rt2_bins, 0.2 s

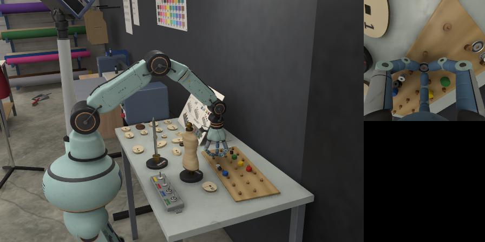R 576 -53 36, -1 0 -100, 100 -1 -1, 20, tips 0 -19 132, 15 9 132, -15 9 131. Base. Camera -75 -1384 782, 32 88 -35, 93 -35 -5

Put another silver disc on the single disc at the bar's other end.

0 116 131 149 128 128 128 247 128 128 128 127 127 127 129 127 127 128 128 128
